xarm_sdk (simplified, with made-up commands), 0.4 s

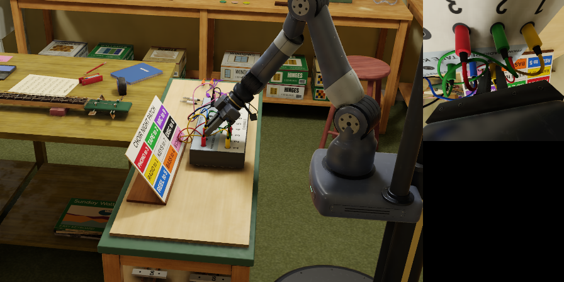R 515 -138 112, 64 22 -73, -32 95 0, 13. Base. Camera 378 1486 998, 7 -87 -49, -100 -9 2
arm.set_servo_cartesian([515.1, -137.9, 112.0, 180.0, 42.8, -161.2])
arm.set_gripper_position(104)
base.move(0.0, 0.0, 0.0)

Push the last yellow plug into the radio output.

arm.set_servo_cartesian([515.2, -136.6, 92.7, 179.9, 42.5, -161.2])
arm.set_gripper_position(0)
